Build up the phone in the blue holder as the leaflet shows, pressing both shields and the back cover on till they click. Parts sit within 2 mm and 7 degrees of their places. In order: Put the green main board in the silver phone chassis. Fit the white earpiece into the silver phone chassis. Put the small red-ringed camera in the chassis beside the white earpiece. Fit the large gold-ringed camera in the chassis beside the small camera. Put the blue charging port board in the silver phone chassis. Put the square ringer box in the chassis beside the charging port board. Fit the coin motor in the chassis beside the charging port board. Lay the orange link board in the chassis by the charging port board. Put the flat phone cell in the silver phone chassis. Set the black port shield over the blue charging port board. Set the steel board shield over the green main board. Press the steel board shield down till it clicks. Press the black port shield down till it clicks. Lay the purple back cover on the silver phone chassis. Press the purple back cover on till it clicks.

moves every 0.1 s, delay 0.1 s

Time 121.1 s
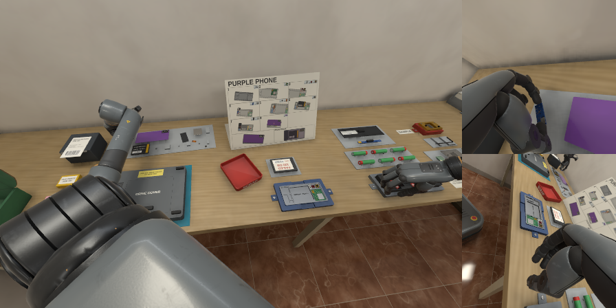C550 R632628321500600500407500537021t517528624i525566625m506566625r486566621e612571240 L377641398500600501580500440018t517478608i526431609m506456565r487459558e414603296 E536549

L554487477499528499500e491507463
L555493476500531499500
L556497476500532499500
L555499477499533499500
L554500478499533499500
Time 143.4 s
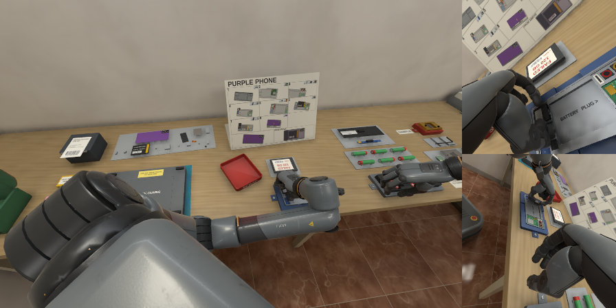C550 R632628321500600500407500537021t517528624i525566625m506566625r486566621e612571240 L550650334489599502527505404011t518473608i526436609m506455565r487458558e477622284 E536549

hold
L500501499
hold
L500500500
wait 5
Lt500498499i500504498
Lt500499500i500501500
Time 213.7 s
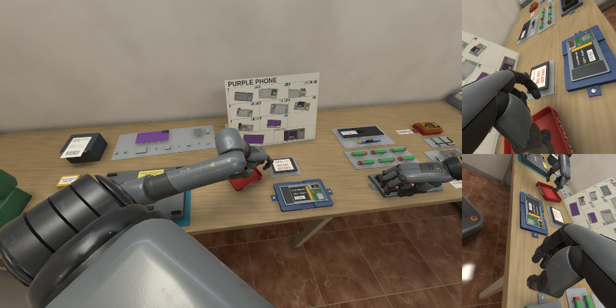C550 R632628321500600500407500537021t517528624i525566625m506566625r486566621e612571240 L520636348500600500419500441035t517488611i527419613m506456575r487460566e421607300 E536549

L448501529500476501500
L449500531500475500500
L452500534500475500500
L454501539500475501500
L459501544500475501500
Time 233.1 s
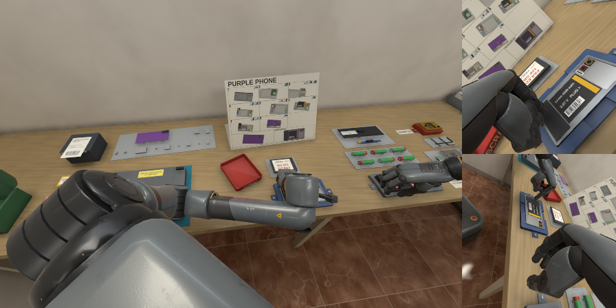C550 R632628321500600500407500537021t517528624i525566625m506566625r486566621e612571240 L550643330500600500490500401000t524456580i524452624m506456575r487460567e459616305 E536549

L500512497
L500511497
L499508496i500501500
L499510496
L499511497
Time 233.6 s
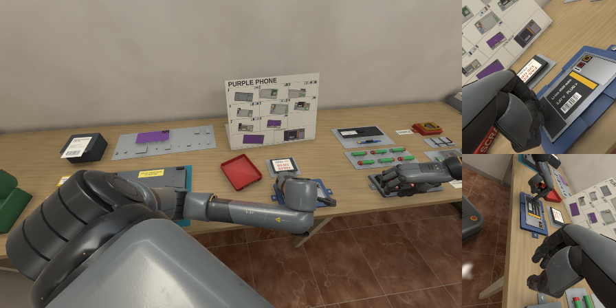C550 R632628321500600500407500537021t517528624i525566625m506566625r486566621e612571240 L550646329501600501490501401000t524456580i524452624m506456575r487460567e459617304 E536549

L499511497
Li500502499
L499512496
Li500503499
hold
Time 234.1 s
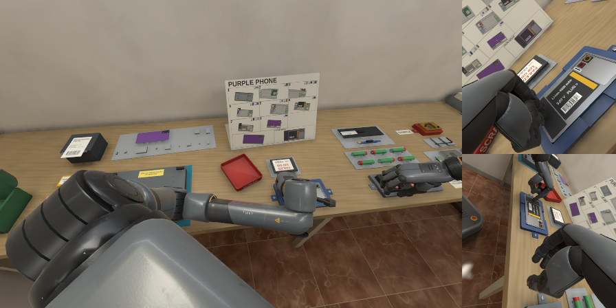C550 R632628321500600500407500537021t517528624i525566625m506566625r486566621e612571240 L550646329502600502490502400000t524456580i524452624m506456575r487460567e458617304 E536549

hold
L501501500499500501500
L501501501498501502500
L501497502
L500492502i500501500
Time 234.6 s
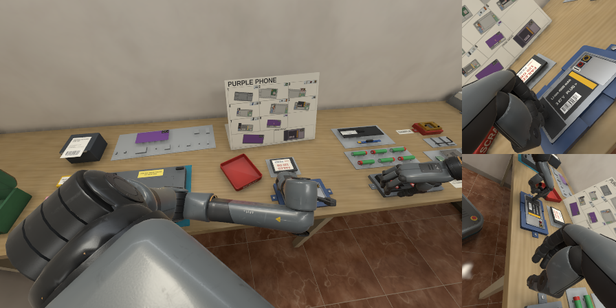C550 R632628321500600500407500537021t517528624i525566625m506566625r486566621e612571240 L550646329500600500490500401000t523456581i523454624m506456575r487460567e458617304 E536549

L500488502i500499500
L500488500
L500491499
L500494499t500499500
hold
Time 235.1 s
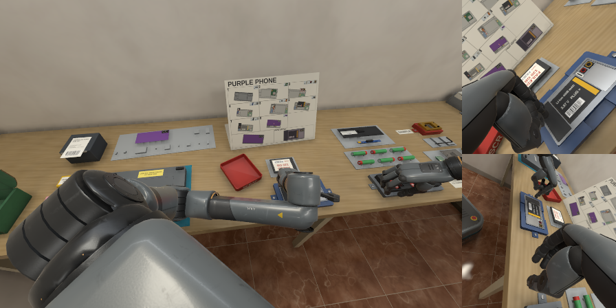C550 R632628321500600500407500537021t517528624i525566625m506566625r486566621e612571240 L550641329500600500489500401000t523457581i523453624m506456575r487460567e460616305 E536549

L500499500
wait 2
Lt500499502i500496502
Lt499501516i501482505
Lt497518537i503466505
Lt494546539i504452499
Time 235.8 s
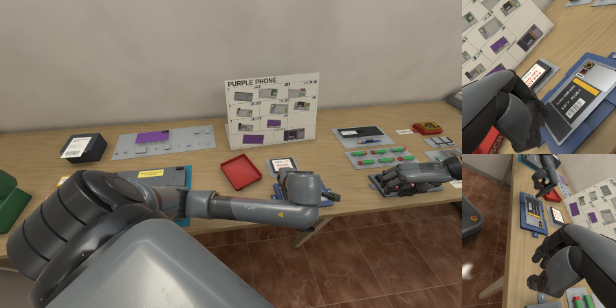C550 R632628321500600500407500537021t517528624i525566625m506566625r486566621e612571240 L550640329500600500489500401000t523456585i524447626m506456575r487460567e460616305 E536549

Lt495551524
Lt497538506i503473495
Lt499519498
hold
hold
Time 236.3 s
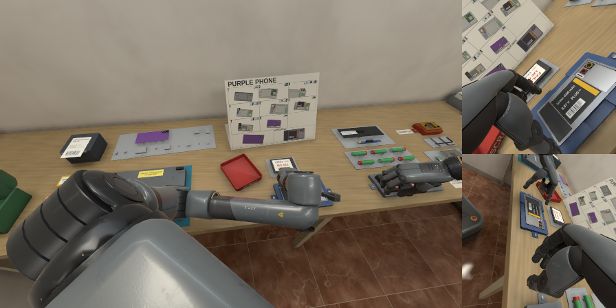C550 R632628321500600500407500537021t517528624i525566625m506566625r486566621e612571240 L550640329500600500489500401067t517510623i529397625m506456575r487460567e460616305 E536549

hold
hold
L493495503t500495501i499505501
L486491507500499500500t500490501i499511501
L477491512500498500500t500488501i499512501
L469493516500498500500t500488498i499510499e472496503
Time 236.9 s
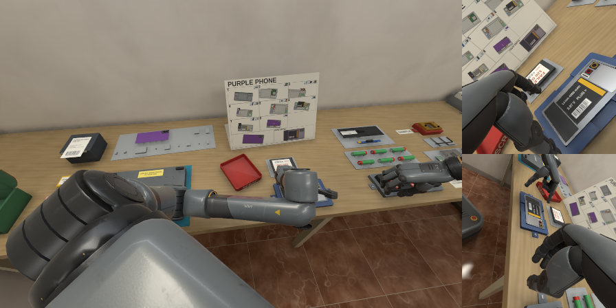C550 R632628321500600500407500537021t517528624i525566625m506566625r486566621e612571240 L547638331500600500490500400063t517508623i528401626m506456575r487460567e457616305 E536549

L460495521501498500500t500488493i499509493e462493502
L453497525501497500500t500492493i499510489e456492498
L449499527500496499500t500495493i500504493e451489494
L446499528500496499500t500498497i500500499e450486491
L445500529500496500500t500496499i500502501m500500499r500500498e452483488
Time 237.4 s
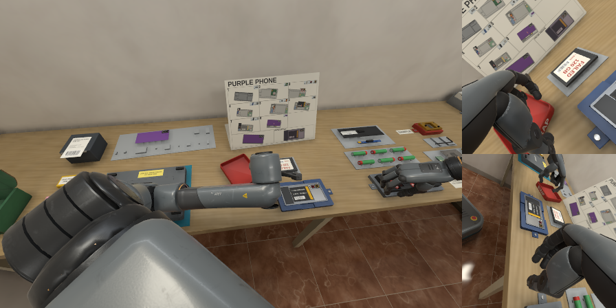C550 R632628321500600500407500537021t517528624i525566625m506566625r486566621e612571240 L522636344501600500496500400037t517490615i527417616m506456575r487460567e430610303 E536549

L445500529500495500500t500499498i500502497m500500501r500500499e455481485
L445500529501495500500t500498500i500502499m500500499e458479483
L446500529501495500500t500497500i500503500m500500497r500500498e461479482
L445500529501495499500t500501499i500499499m500500501r500500501
L445500529501495499500m500500502
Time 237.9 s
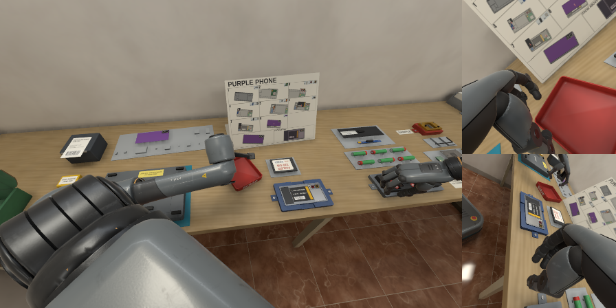C550 R632628321500600500407500537021t517528624i525566625m506566625r486566621e612571240 L494636359502600500504500400034t517488614i527419616m506456573r487460565e412601296 E536549

L445500529501495500500m500500502
L445500529501495500500
L445500530501495500500e485486486
L445501530501494500500t500503504i500497504e488488489
L445501529501495500500t499504505i500496505e491490492
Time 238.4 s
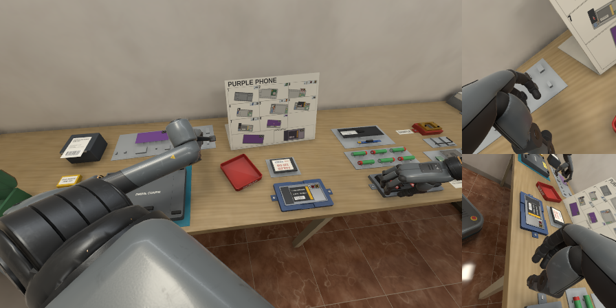C550 R632628321500600500407500537021t517528624i525566625m506566625r486566621e612571240 L463636375504600502513501401036t517489613i527418614m506456575r487460567e399592285 E536549

L445500529500495500500t500503504e493491495
L445499529501495499500e495492499
L446500529501495499500e496492502
L445501529501496500500
L446503529501496500500
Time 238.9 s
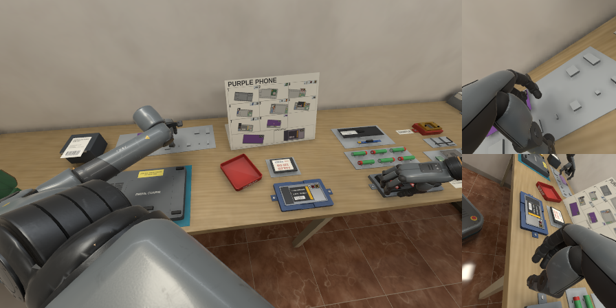C550 R632628321500600500407500537021t517528624i525566625m506566625r486566621e612571240 L429636393506600503523501403041t517493618i527414619m506456575r487460567e395586284 E536549

L450507527501496500500
L456510523501497500500
L465513519
L474514514500498501500
L482513510
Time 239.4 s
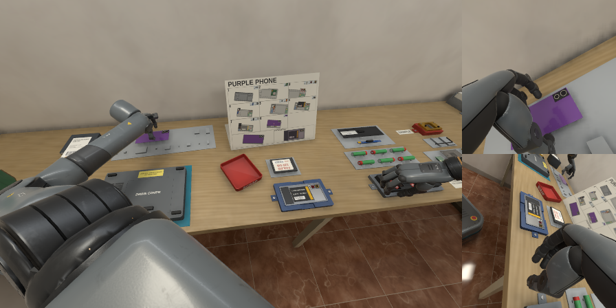C550 R632628321500600500407500537021t517528624i525566625m506566625r486566621e612571240 L406640405507600504528502404041t517493618i527414619m506456575r487460567e397586290 E536549

L489509506
L495505502
L500501500501500500500
hold
L500500500
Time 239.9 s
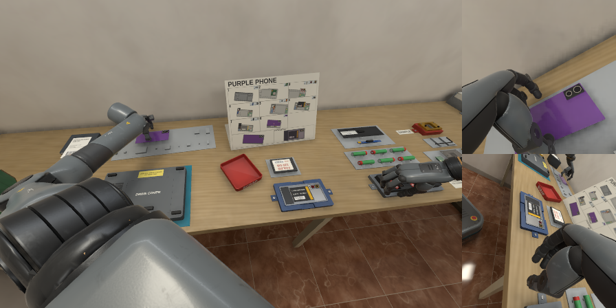C550 R632628321500600500407500537021t517528624i525566625m506566625r486566621e612571240 L400644408506600504529502404041t517493618i527414619m506456575r487460567e398587292 E536549

L500501500
L500504500e499498502
L501506501
L500506501
L500504500
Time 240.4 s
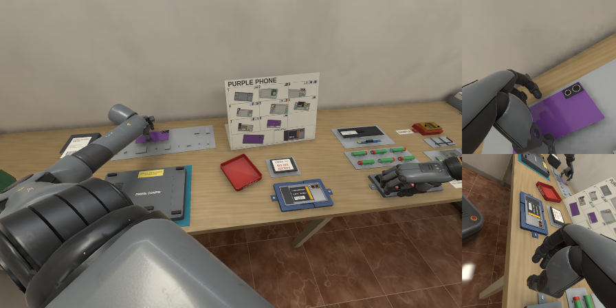C550 R632628321500600500407500537021t517528624i525566625m506566625r486566621e612571240 L400646408506600504529502404041t517493618i527414619m506456575r487460567e398586293 E536549

hold
hold
hold
L500500500499500499500
L501501500
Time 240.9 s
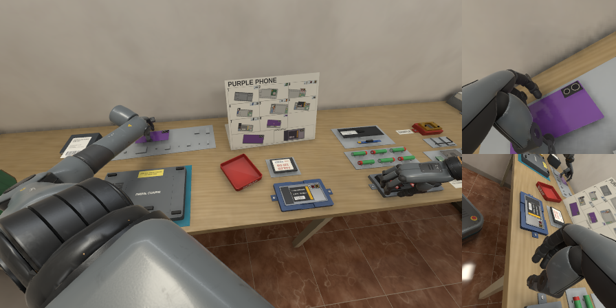C550 R632628321500600500407500537021t517528624i525566625m506566625r486566621e612571240 L400647408506600504529502404041t517493618i527414619m506456575r487460567e399587293 E536549

hold
L500501500
L500501500
L500502499
hold
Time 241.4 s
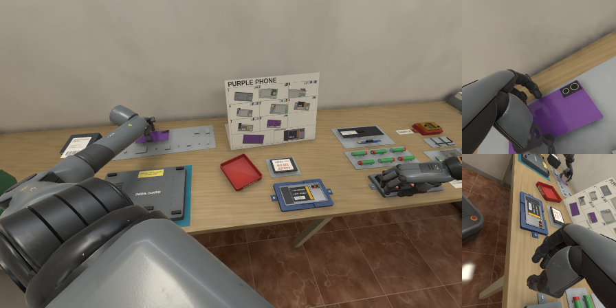C550 R632628321500600500407500537021t517528624i525566625m506566625r486566621e612571240 L401647408507600503529501404041t517493618i527414619m506456575r487460567e399587293 E536549

L500501500
L500502500
Lt500501500
L500502500
L500503500
hold
L500504500
L500500500
hold
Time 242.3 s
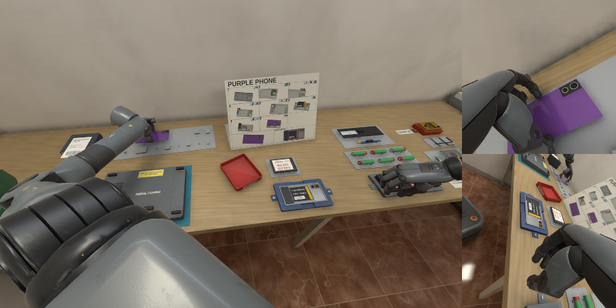C550 R632628321500600500407500537021t517528624i525566625m506566625r486566621e612571240 L400648408507600503529501404042t517493618i527414619m506456575r487460567e399587294 E536549

hold
hold
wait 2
L499501500t500495495i500504495
Lt500496500i500504500m500500499r500500499
Lt500494500i500506500m500500497r500500497
